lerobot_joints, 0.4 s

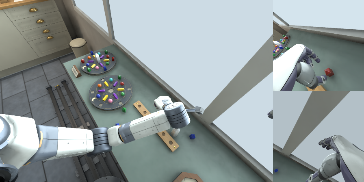R joints 93 20 -65 84 57 -97 54, 641 -63 395, 0 0 -100, 100 0 0, 96, tips 15 -12 123, 21 106 124, 4 106 125, -13 107 122, -28 104 102. L joints 25 -1 -23 93 -33 -107 69, 571 181 59, 4 6 -100, -50 -86 -7, 24, tips 15 -19 124, 16 -74 126, 6 -44 74, -10 -41 66, -21 -39 59. Torso joints 720. Camera 276 11 632, 35 49 -79, 81 -59 -1
{"right_j1.pos": 93.5, "right_j2.pos": 20.5, "right_j3.pos": -65.0, "right_j4.pos": 83.8, "right_j5.pos": 57.5, "right_j6.pos": -96.9, "right_j7.pos": 54.4, "right_grip.pos": 100, "right_thumb_x.pos": 14.9, "right_thumb_y.pos": -12.0, "right_thumb_z.pos": 123.1, "right_index_x.pos": 21.1, "right_index_y.pos": 105.6, "right_index_z.pos": 124.2, "right_middle_x.pos": 3.9, "right_middle_y.pos": 106.3, "right_middle_z.pos": 125.3, "right_ring_x.pos": -12.6, "right_ring_y.pos": 106.7, "right_ring_z.pos": 121.6, "right_little_x.pos": -28.1, "right_little_y.pos": 104.4, "right_little_z.pos": 102.2, "left_j1.pos": 25.5, "left_j2.pos": -0.7, "left_j3.pos": -23.4, "left_j4.pos": 93.1, "left_j5.pos": -33.1, "left_j6.pos": -107.3, "left_j7.pos": 69.1, "left_grip.pos": 25, "left_thumb_x.pos": 15.3, "left_thumb_y.pos": -19.5, "left_thumb_z.pos": 124.3, "left_index_x.pos": 15.6, "left_index_y.pos": -74.1, "left_index_z.pos": 125.7, "left_middle_x.pos": 6.4, "left_middle_y.pos": -43.6, "left_middle_z.pos": 74.3, "left_ring_x.pos": -10.0, "left_ring_y.pos": -40.5, "left_ring_z.pos": 65.6, "left_little_x.pos": -21.4, "left_little_y.pos": -39.3, "left_little_z.pos": 59.3, "t1.pos": 719.7}

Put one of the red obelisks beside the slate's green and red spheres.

{"right_j1.pos": 93.4, "right_j2.pos": 20.5, "right_j3.pos": -65.0, "right_j4.pos": 83.9, "right_j5.pos": 57.5, "right_j6.pos": -96.9, "right_j7.pos": 54.4, "right_grip.pos": 100, "right_thumb_x.pos": 14.9, "right_thumb_y.pos": -12.0, "right_thumb_z.pos": 123.1, "right_index_x.pos": 21.1, "right_index_y.pos": 105.6, "right_index_z.pos": 124.3, "right_middle_x.pos": 3.9, "right_middle_y.pos": 106.3, "right_middle_z.pos": 125.3, "right_ring_x.pos": -12.6, "right_ring_y.pos": 106.7, "right_ring_z.pos": 121.6, "right_little_x.pos": -28.1, "right_little_y.pos": 104.3, "right_little_z.pos": 102.2, "left_j1.pos": 26.2, "left_j2.pos": -0.8, "left_j3.pos": -24.6, "left_j4.pos": 91.5, "left_j5.pos": -32.1, "left_j6.pos": -107.2, "left_j7.pos": 70.8, "left_grip.pos": 25, "left_thumb_x.pos": 15.6, "left_thumb_y.pos": -20.0, "left_thumb_z.pos": 124.3, "left_index_x.pos": 14.9, "left_index_y.pos": -74.7, "left_index_z.pos": 125.5, "left_middle_x.pos": 6.4, "left_middle_y.pos": -44.0, "left_middle_z.pos": 74.1, "left_ring_x.pos": -10.0, "left_ring_y.pos": -40.5, "left_ring_z.pos": 65.7, "left_little_x.pos": -21.2, "left_little_y.pos": -39.4, "left_little_z.pos": 59.3, "t1.pos": 719.5}
